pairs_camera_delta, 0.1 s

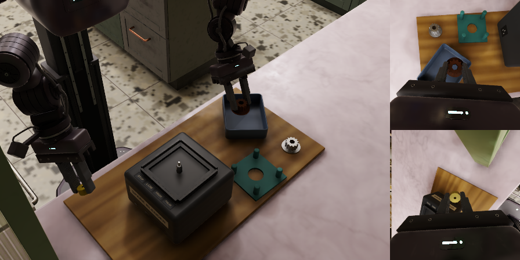R -228 113 849, 28 86 43, -89 6 46, 25. L 124 -74 1145, 26 91 33, -85 38 -37, 34. Base. Camera 904, 1 -67 -74

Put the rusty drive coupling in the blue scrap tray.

R: position x=+0 y=+0 z=+0 grip=-25 | L: position x=+12 y=-5 z=+24 rotation rx=+0.1 ry=-3.5 rz=-3.8 grip=-34 | base forward=+0 left=+0 turn_left=+0.0
